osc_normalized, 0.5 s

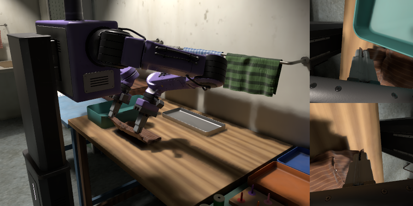R 238 -93 80, -50 0 -87, -87 1 50, 2. L 239 122 81, -50 1 -87, 87 -1 -50, 2. Base. Camera -330 -939 536, 58 75 -32, 79 -62 -1

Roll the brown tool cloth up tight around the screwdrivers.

[0.040, -0.003, 0.060, 0.007, 0.048, -0.001, 0.91, 0.036, 0.006, 0.058, -0.009, 0.055, 0.001, 0.91, 0.000, 0.000, 0.000]
